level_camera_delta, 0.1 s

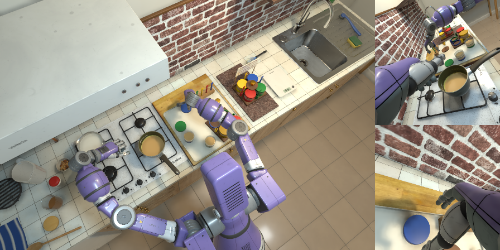R 8 1286 717, 1 100 -1, -13 1 99, 86, tips 15 -3 124, 24 97 125, 6 97 125, -10 40 66. L -346 1112 312, 8 100 5, -66 9 -75, 0, tips 65 -95 80, 23 -80 105, 5 -84 111, -13 -79 106. Base. Camera 1411, 1 92 40, 100 -1 0

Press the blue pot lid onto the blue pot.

R492546505501500500500t500500500i500500500m500500500r500500500 L500500500t500500500i500499500m500499500r500500500 B500500500
